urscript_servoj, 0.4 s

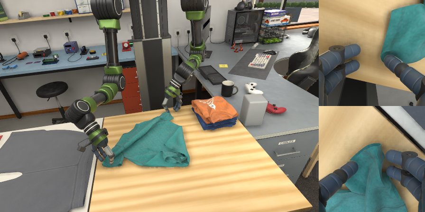R joints 20 9 94 43 -81 116, 564 -303 28, 10 10 -99, -70 -70 -14, 35, tips 0 -27 145, 12 26 146, -12 26 146. L joints -30 -31 131 32 -69 131, 262 46 24, 2 -7 -100, 25 -96 7, 30, tips 0 24 145, 12 -23 146, -12 -23 147. Torso joints 621. Base. Camera 1134 -121 632, -83 9 -55, 15 99 -7
servoj([0.3562, 0.1572, 1.6430, 0.7519, -1.4134, 2.0327]) # right
rq_move(183) # right
set_thumb([0.000, -0.027, 0.145]) # right
set_index([0.012, 0.026, 0.146]) # right
set_middle([-0.012, 0.026, 0.146]) # right
servoj([-0.5256, -0.5421, 2.2797, 0.5549, -1.1960, 2.2900]) # left
rq_move(194) # left
set_thumb([0.000, 0.024, 0.145]) # left
set_index([0.012, -0.023, 0.146]) # left
set_middle([-0.012, -0.023, 0.147]) # left
set_torso([0.621])
set_base([0.000, 0.000, 0.0000])

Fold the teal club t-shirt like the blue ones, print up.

servoj([0.3584, 0.1652, 1.6605, 0.7501, -1.4335, 2.0488]) # right
set_middle([-0.012, 0.027, 0.146]) # right
servoj([-0.5205, -0.5445, 2.3077, 0.5523, -1.2201, 2.2998]) # left
rq_move(192) # left
set_thumb([0.000, 0.024, 0.146]) # left
set_middle([-0.012, -0.024, 0.147]) # left
set_base([0.000, 0.000, -0.0004])
